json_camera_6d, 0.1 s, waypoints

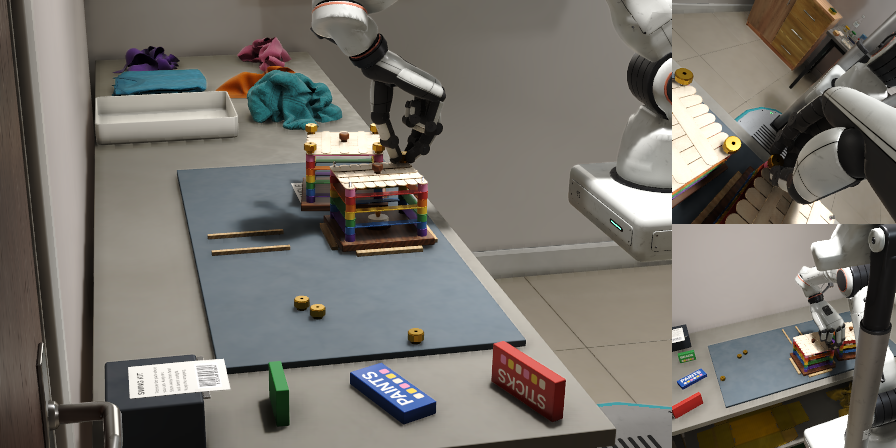R 117 -126 1934, 0 93 37, 90 -15 40, 7, tips 21 52 175, 34 86 178, 8 74 175, -14 61 80, -31 59 73. Base. Camera 711, 0 -93 -36
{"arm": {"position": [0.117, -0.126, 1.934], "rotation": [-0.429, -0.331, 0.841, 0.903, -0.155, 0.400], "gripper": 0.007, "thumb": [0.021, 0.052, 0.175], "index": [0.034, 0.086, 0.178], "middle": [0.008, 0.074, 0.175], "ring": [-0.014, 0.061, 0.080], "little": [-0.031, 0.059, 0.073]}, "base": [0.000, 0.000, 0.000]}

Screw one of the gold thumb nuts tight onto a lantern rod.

{"arm": {"position": [0.115, -0.126, 1.934], "rotation": [-0.053, -0.361, 0.931, 0.999, -0.019, 0.049], "gripper": 0.000, "thumb": [0.029, 0.080, 0.165], "index": [0.030, 0.063, 0.169], "middle": [0.008, 0.072, 0.175], "ring": [-0.014, 0.061, 0.079], "little": [-0.031, 0.060, 0.072]}, "base": [0.000, 0.000, 0.000]}
